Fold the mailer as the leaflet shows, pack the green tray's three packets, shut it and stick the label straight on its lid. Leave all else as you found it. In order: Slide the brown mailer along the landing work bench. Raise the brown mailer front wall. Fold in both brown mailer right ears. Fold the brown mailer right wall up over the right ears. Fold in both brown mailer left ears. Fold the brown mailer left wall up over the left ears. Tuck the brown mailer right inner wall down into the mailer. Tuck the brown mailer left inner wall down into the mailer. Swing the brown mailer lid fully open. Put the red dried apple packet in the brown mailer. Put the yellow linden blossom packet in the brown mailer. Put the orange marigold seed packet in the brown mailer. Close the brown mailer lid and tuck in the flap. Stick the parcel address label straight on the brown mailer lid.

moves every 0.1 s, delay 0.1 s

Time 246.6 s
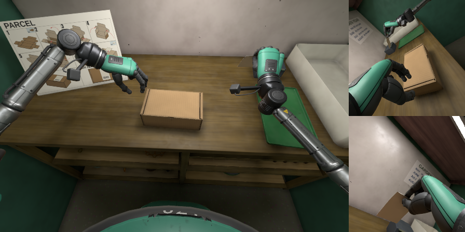C555 R571582374515549586509413548000t515543622i517552625m506545563r490543556l478541551e599583245 L466595348517599503402517488029t515476625i524433626m506432625r490460566l478461559e398569273 E503550

R440499469e480517491 L510501510500505504500t500497500i500501500m500501500r499500500l501500500
R440499469502498499500e477517492 L509501510500505504500t500491499i499504499m500504499r500500499l500500499
R440499468502498499500e475517492 L509501510500504504500t499503501i500496501m500497501r500500501l500500501
R440498468503498500500e472515493 L510500510500504503500
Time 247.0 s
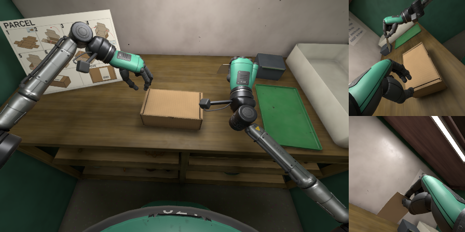C555 R549582363513547588507411546000t515543622i517552625m506545563r490543556l478541551e591590241 L469596351513599501401513494019t515470624i523436625m506436625r490460565l479461559e403568280 E503550

R440500468503498500500e470515494 L510501509500504503500
R440499469e468514495 L509500510500505503500
R440500469502498499500 L510501510500505504500
R442499470502498500500 L509500510500505504500
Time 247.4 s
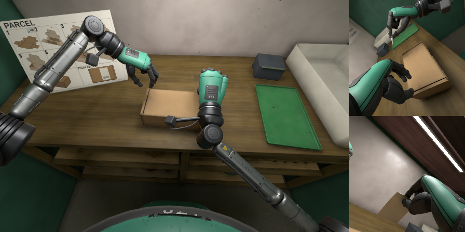C555 R521581348511543589506410543000t515543622i517552625m506545563r490543556l478541551e579596239 L473596356508600500400508502024t515472624i523434626m506434625r490460566l479461560e409566286 E503550

R451500474502498500500 L508501508500504503500
R463500480 L506500506500503502500
R479500489
hold
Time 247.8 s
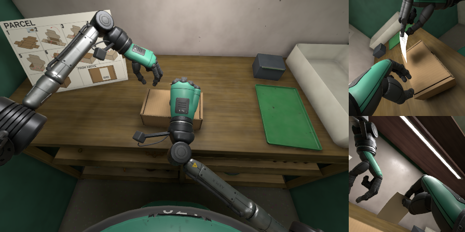C555 R504581339510541591505409541000t515543622i517552625m506545563r490543556l478541551e567600237 L476596359504600499400504507024t515472624i523434626m506434625r490460566l479461560e415564291 E503550

R500500500 L500500500
hold
R501501501501500500500
R500508502502501501500
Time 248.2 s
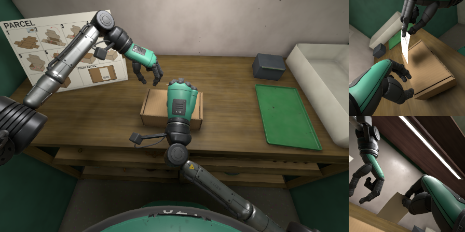C555 R502581338510541591505409541000t515543622i517552625m506545563r490543556l478541551e565600236 L476596359503600499400503507024t515472624i523434626m506434625r490460566l479461560e415564291 E503550

R500516504504502502500
R499525506507504503500
R499530508508505504500
R500529506506504503500
